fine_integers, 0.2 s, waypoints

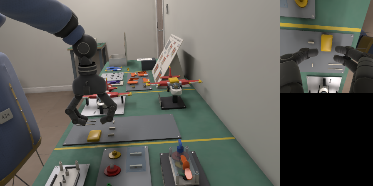R 514 -117 49, -2 0 -100, -100 -7 2, 45, tips 0 -35 161, 15 33 159, -15 32 159. Base. Camera 728 -858 398, -6 95 -32, 100 4 -6
51370,-11739,4948,22853,-21395,-200,4460,0,-3460,16116,1517,3273,15927,-1517,3228,15922,0,0,0

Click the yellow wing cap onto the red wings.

51354,-11804,4438,22854,-21394,-197,4853,0,-3660,15902,1517,3437,15948,-1517,3507,15979,6,10,6
